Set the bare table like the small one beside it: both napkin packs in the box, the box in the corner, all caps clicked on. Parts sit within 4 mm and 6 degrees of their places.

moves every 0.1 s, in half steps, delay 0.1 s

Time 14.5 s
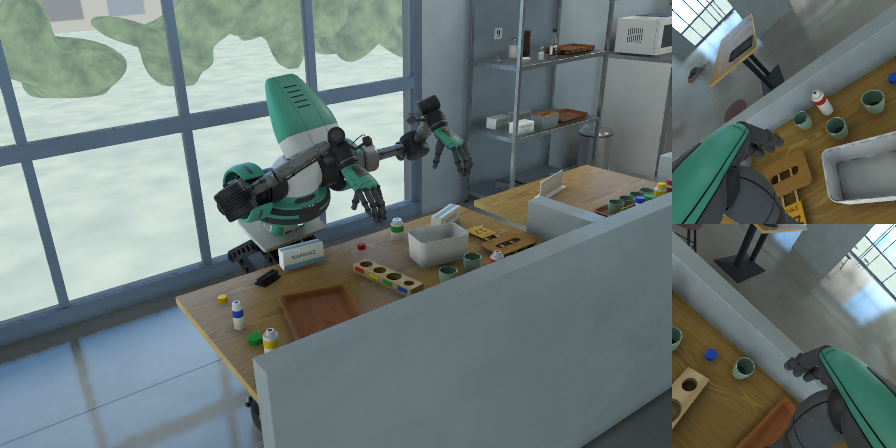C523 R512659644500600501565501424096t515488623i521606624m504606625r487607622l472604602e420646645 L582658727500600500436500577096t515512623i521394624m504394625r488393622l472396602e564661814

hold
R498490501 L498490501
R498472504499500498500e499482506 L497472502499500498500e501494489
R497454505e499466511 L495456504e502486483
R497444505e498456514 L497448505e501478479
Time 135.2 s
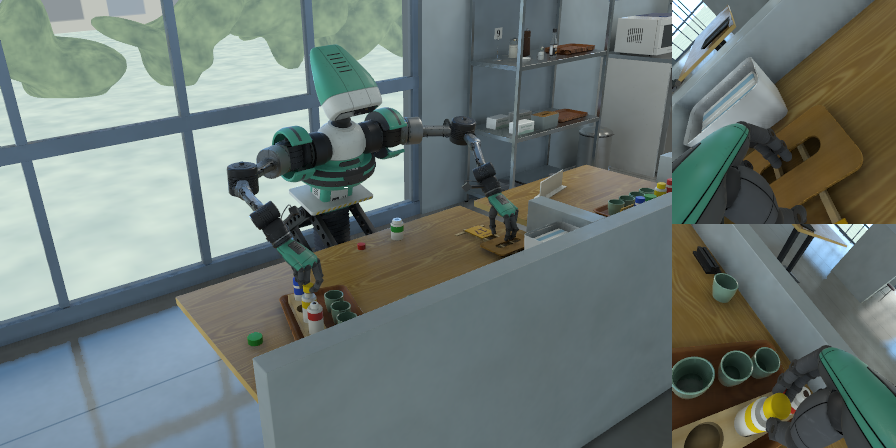C523 R468697608501600504585502448022t515527624i523564626m507563625r490543556l478541551e418647695 L627720727500600500447500585050t515486624i524421625m506421625r490459566l478461560e613654832

R498512501 L499516498
L498504501
hold
R500500500t501511497i500493498m500497499 L500500500t500496500i500503500m500503500
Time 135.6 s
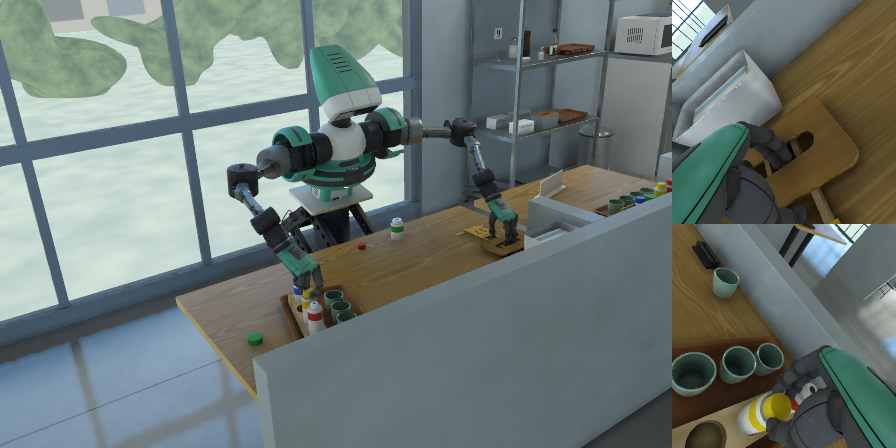C523 R468700608501600504585502447022t515527624i523564625m507563625r490543556l478541551e418648695 L627724727500600500447500585050t515486624i524421625m506421625r490459566l478461560e613655831

Rt500504500i500498500m500499500 Lt500493500i500505500m500505500
Rt500499500i500501500m500501500 Lm500505500
Rt500499500m500501500 Lt500495500i500505500m500505500
Rt500499500i499502500m500502500 Lt500496500i500505500m500505500
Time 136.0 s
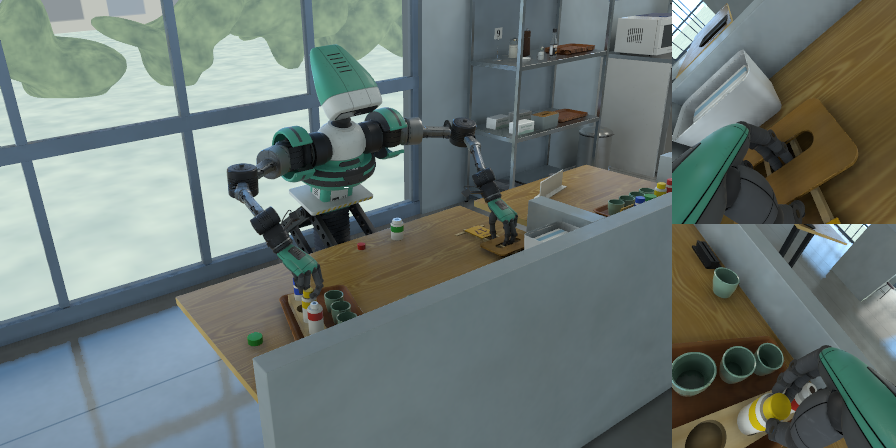C523 R468700608501600504585502447024t515526625i524565626m507564625r490543556l478541551e418648695 L627724727500600500447500585040t515480624i524425625m506425625r490459566l478461560e613655831

Rt500498500i499503500m500502500 Lt500501500i499500500m500501500
Rt500495500i500507500m500507500r500499501l500499501 Lt501495499i499501500m500502499l501500499
Rr500499502 Lt501488497i499504499m500504498r500500497l501500497
Rt500498500m500505500r500498506l501498505 Lt501485497i500507499m500506498
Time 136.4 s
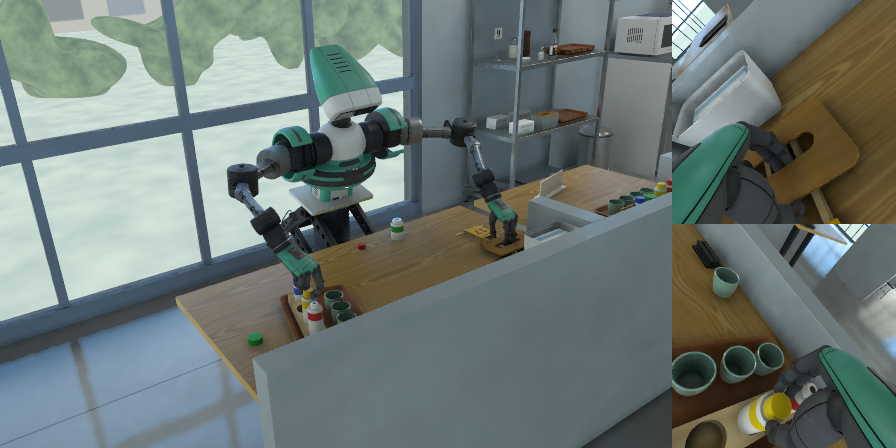C523 R468700608501600504585502447030t515523625i523568626m507567625r490543556l478541551e418648695 L627724727500600500447500585039t515480625i523426625m506427625r490459566l479461559e613655831

Rr500499504l501499504
R500496500r500499506 Lt501486497i499508498m500507498r500500497l500500498
R500482500r500499505l500500502 Ll500500498
R502468499 Lr499500497l501499498
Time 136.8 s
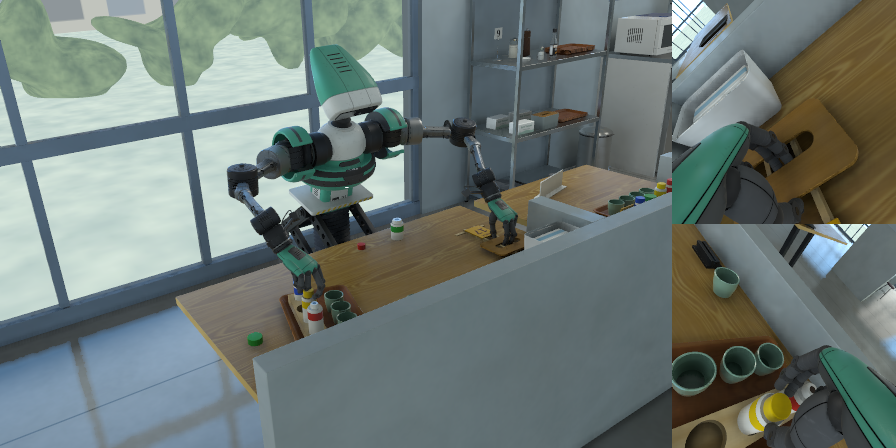C523 R468700608501600504585502447037t515521625i523572626m507572625r490541561l478540555e418648695 L627724727500600500447500585036t515478624i524427625m506427625r491460562l479461556e613655831

R514470492l500500502 Lr499500497l501499498
R526484485r500500501
R529500485l501500502 Li500507499r500499497l500500498
R523510487
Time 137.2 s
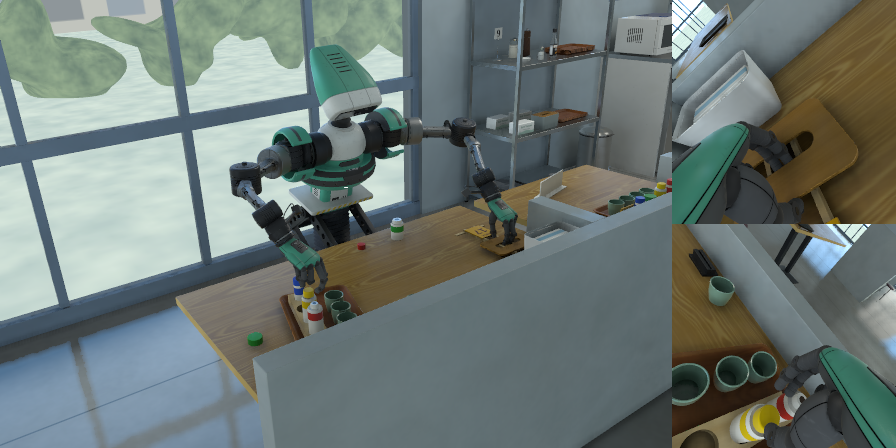C523 R471695606501600505585502447037t515521625i523572626m507572625r490540566l478539558e421647693 L627724727500600500447500585036t515478624i523427625m507427625r490460559l479460554e613655831

R512516493 Ll500499498
R503520498l500500501
R499530498 Lr500499499l500499499
R499540498t501502500
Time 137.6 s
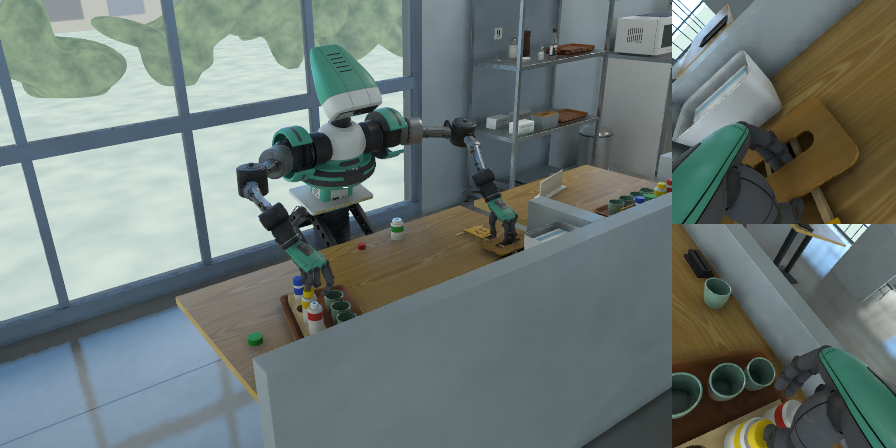C523 R474696604501600504585501447038t514520624i523572626m507572625r490540566l479539559e426647691 L627724727500600500447500585036t515478624i524427625m507427625r490459557l479459552e613655831

hold
Lr499499499
R498538497t503503500
hold
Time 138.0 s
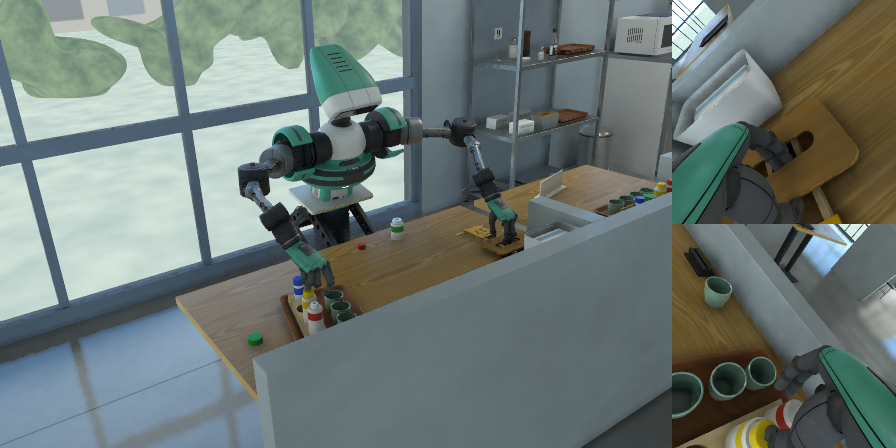C523 R474696605500600505585502447038t513519624i523572626m507572625r490540566l479539559e427648691 L627724727500600500447500585036t515478624i524427625m507427625r490458556l478458551e613655831

Rt503504501
hold
Rt504504501 L501500492
Rt504504501 L501500489
hold
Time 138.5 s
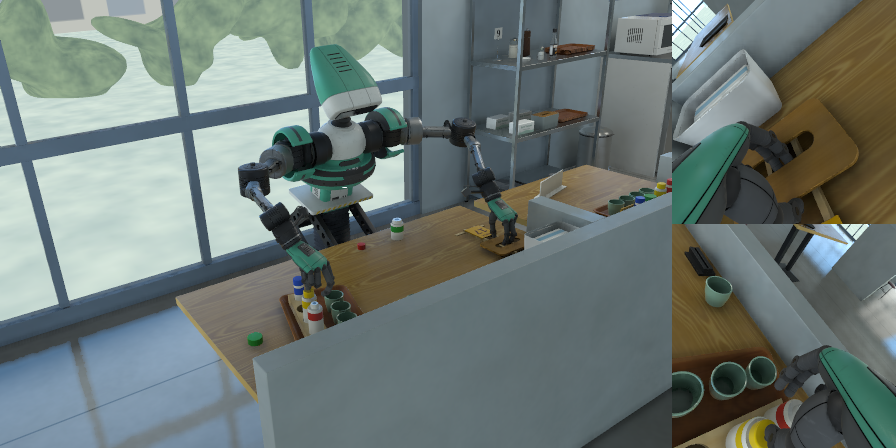C523 R474696605500600505585503447038t514520624i523572626m507572625r490540566l479539559e427648691 L627724727500600500447500585036t515478624i524427625m507427625r489458556l478458551e614656831

R498538497t504505501
Rt504505501
hold
R499534498t505505500 L499496493
R501512502e484496502 L499472493
R506488511499496496500t505503500i500502500m500502500e475486510 L502442493503500500500
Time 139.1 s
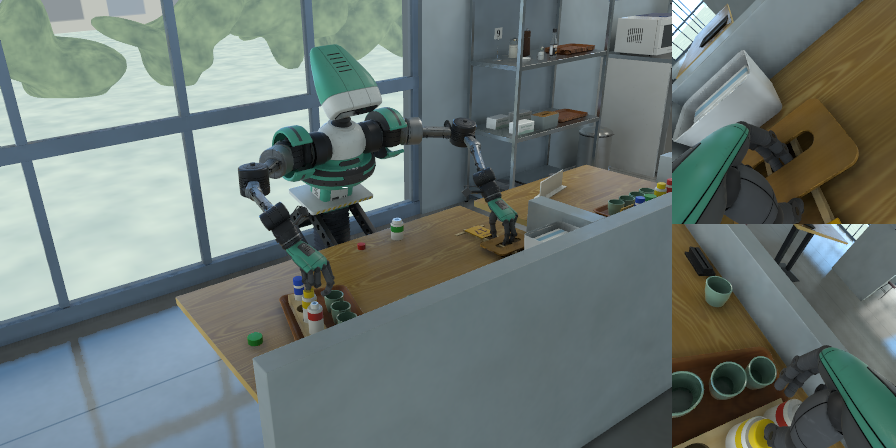C523 R474696605500600505585503447037t514521625i523572626m507572625r490540566l479539559e427647691 L627724727500600500447500585036t515478624i524427625m507427625r489458556l478458551e614656830

R519478541498490494500t504495500i500507500m500508500 L508416491
R531474572496484495500t499488500i500510500m500511500 L517400486
R540486593498480497500t497488500 L539408472504500502500
R544502598500480497500 L560428453505500503500e505476438
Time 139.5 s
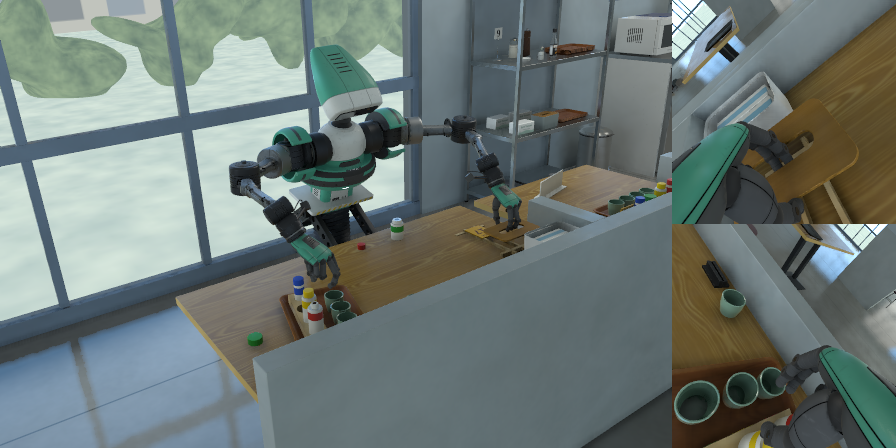C523 R478693613501600504588501453046t518518625i523579626m507579625r490540566l479539559e418645694 L629707724500600501447499585036t515478624i524427625m507427625r489458556l478458551e614652830

R546514598500478497500 L574456439506502505500e502480418
R546514598500478497500 L584474435508502504500
R545510597500478497500 L582486436508502504500
R542510596502478499500 L575492444507500502500
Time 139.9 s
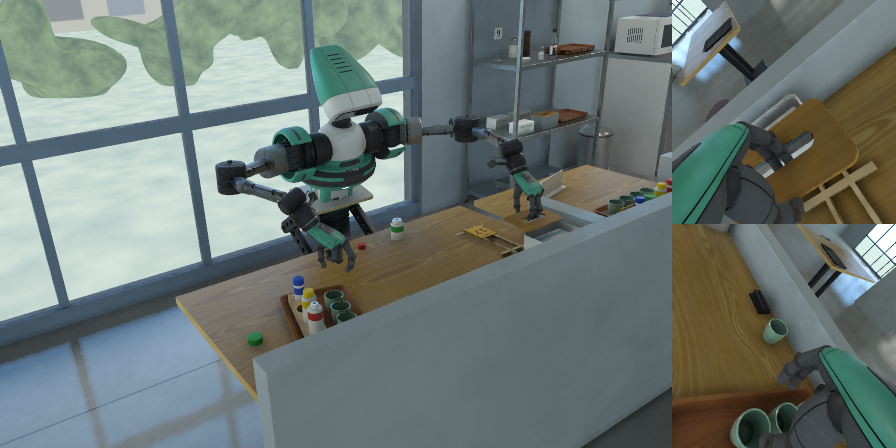C523 R488694634502600503595499468058t516511625i523583626m507584625r490540566l479539559e407646700 L645696713496600507448492585036t515478624i524427625m507427625r489458556l478458551e614648813

R542510596502480499500 L555508457504500502500
R545510597500478497500e487496510 L535524473
R548510600500478497500 L517524489
R546510601500478497500
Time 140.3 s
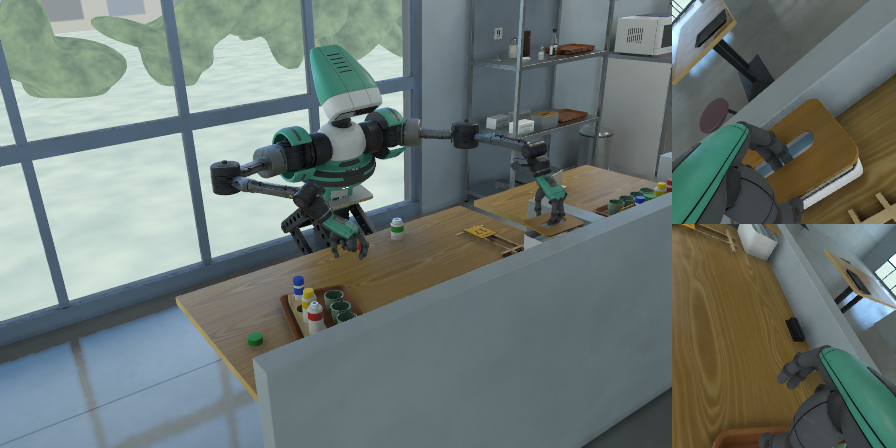C523 R497696655503600503599498484058t516511625i523583626m507584625r490540566l479539559e403647703 L657697703493599511448487585036t515478624i524427625m507427625r489457556l478458551e609649794

R544512602502478499500 L501504502
R546510601500478497500
R546510598500478497500
R546508598500478497500
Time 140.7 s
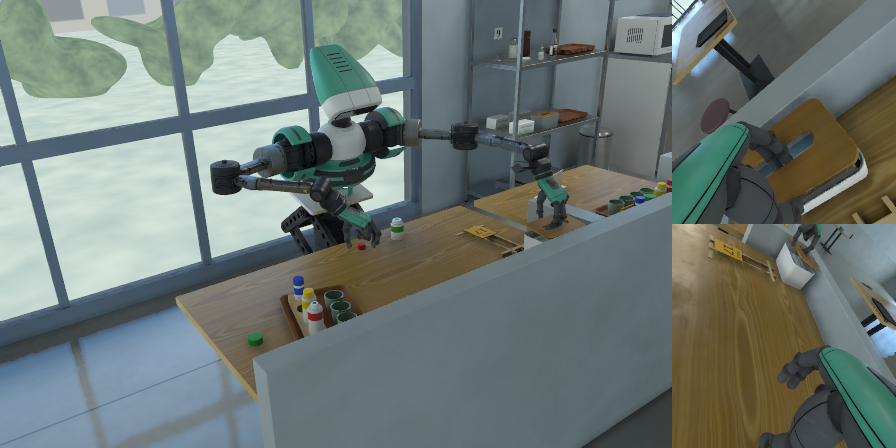C523 R508698677504600503600496500058t516511625i523583626m507584625r490540566l479539559e403647703 L658698703494599510448488585036t515478624i524427625m507427625r489457556l478458551e609649793

R545508600500478497500e526494482
R545510600499478498500
R545510600499478498500
R545510600500478497500
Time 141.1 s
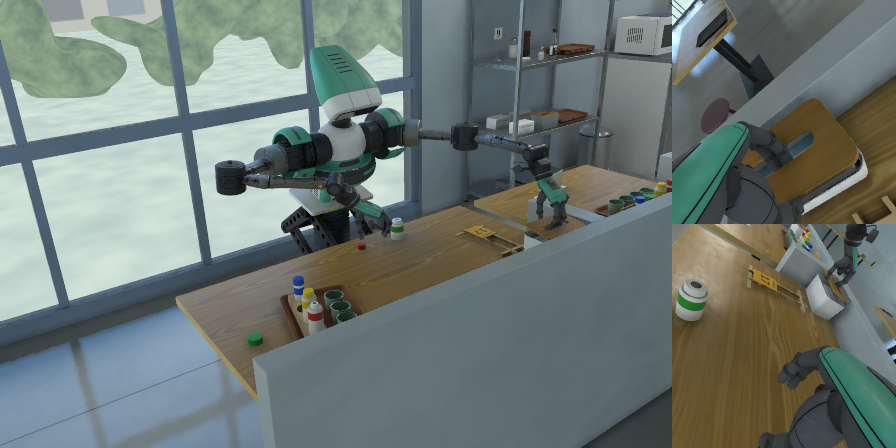C523 R518700699505600503598495517058t516511625i523583626m507584625r490540566l479539559e409647699 L658698703494599510448488585036t515478624i524427625m507427625r489457556l478458551e609650793

R545510600500478497500
R546508598500478497500e565494470
R546508598499478498500e576490471
R546510598499478498500e583492473
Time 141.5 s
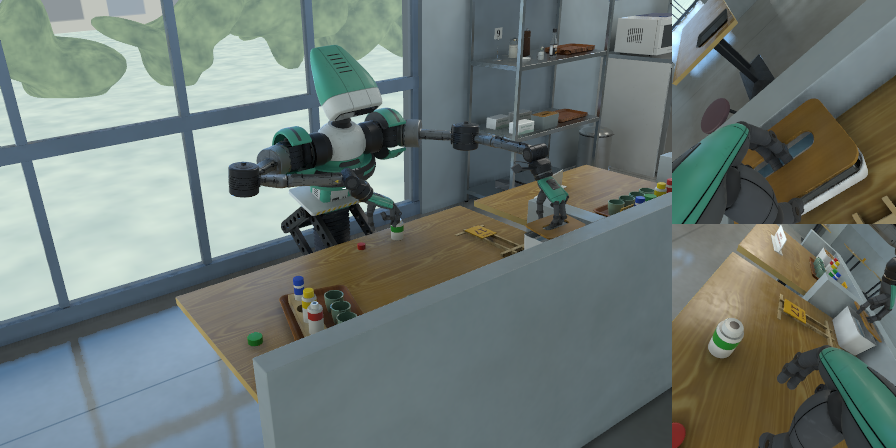C523 R528702721506600503594494533058t516511625i523583626m507584625r490540566l479539559e421646693 L658698703494599510448488585036t515478624i524427625m507427625r489457556l478458551e609649793

R545510600500478497500e590498478
R544510598500480497500e593502483
R537508583500482497500e584502490
R528506562499486498500
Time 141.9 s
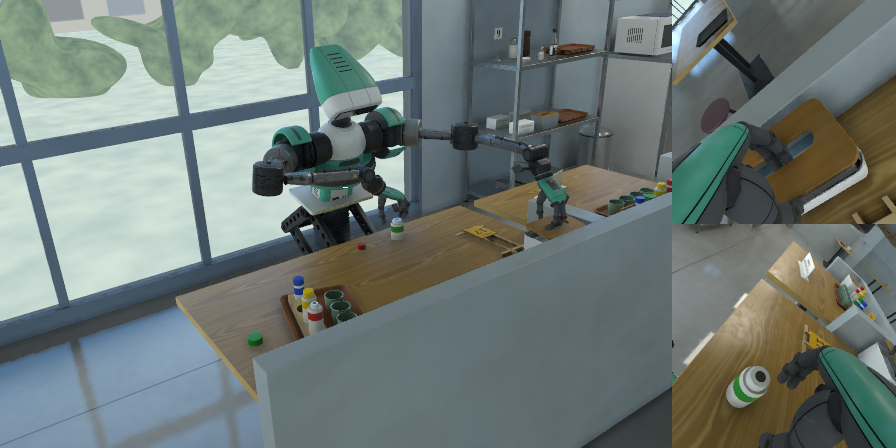C523 R538704742506600504587493548058t516511625i523583626m507584625r490540566l479539559e441645688 L658698703494599510448488585036t515478624i524427625m507427625r489458556l478458551e609649793

R516502536499492498500
R505500513
hold
hold
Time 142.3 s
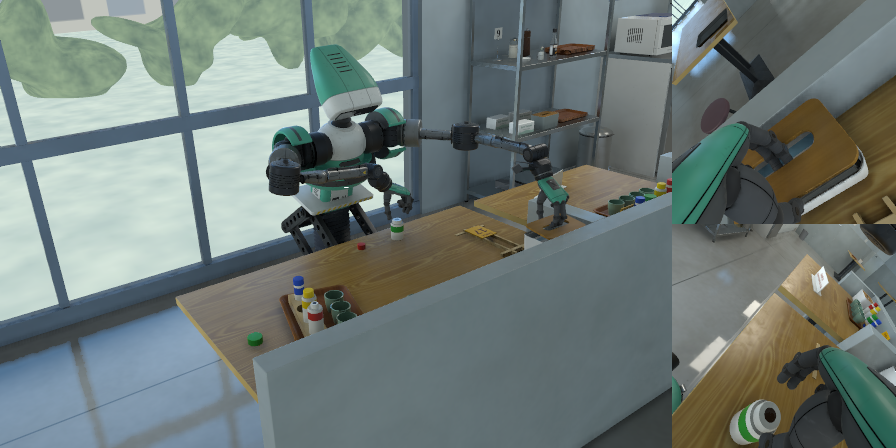C523 R542705751507600503584492554058t516511625i523583626m507584625r490540566l479539559e451645688 L658698703494599510448488585036t515478624i524427625m507427625r489457556l478458551e609649793

hold
hold
hold
L498498504
L499498506
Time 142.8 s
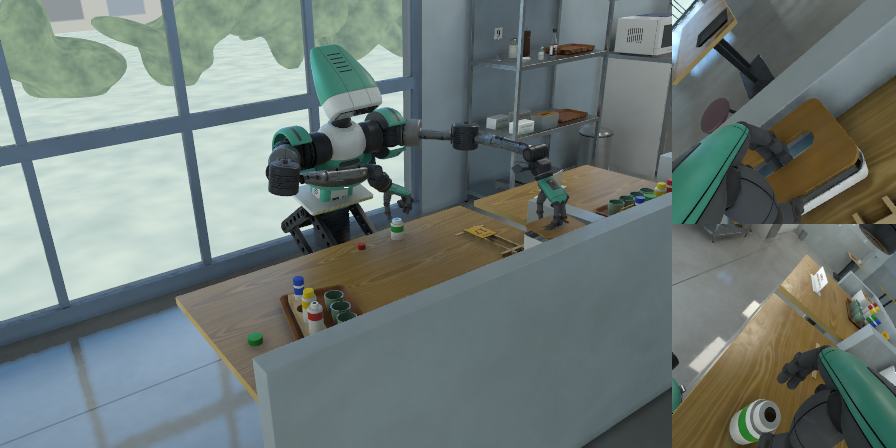C523 R542705751507600503584492554058t516511625i523583626m507584625r490540566l479539559e450645688 L658698703494599510448488585036t515478624i524427625m507427625r489457556l478458551e609649793

hold
hold
hold
R499522498503500500500 L500512500
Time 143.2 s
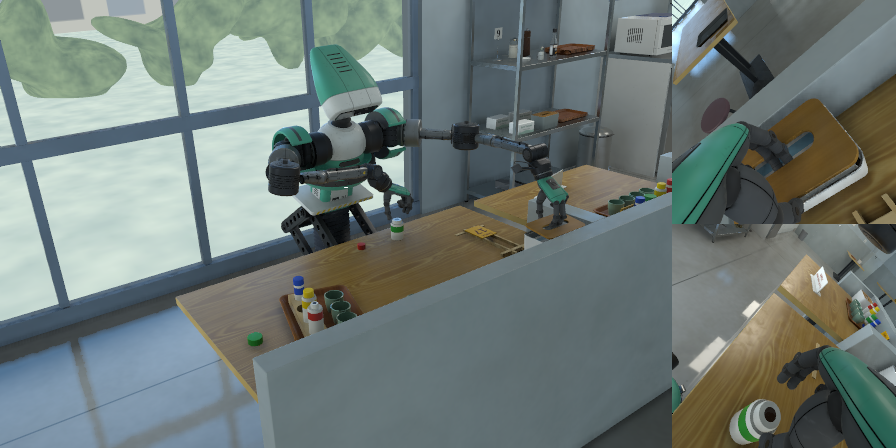C523 R542705751507600503584492554058t516511625i523583626m507584625r490540566l479539559e450645688 L658698703494599510448488585036t515478624i524427625m507427625r489458556l478458551e609649794

R498542497 L498526501499500498500
R498548497 L499528498
R499542498 L502518496
R498526501 L500508497
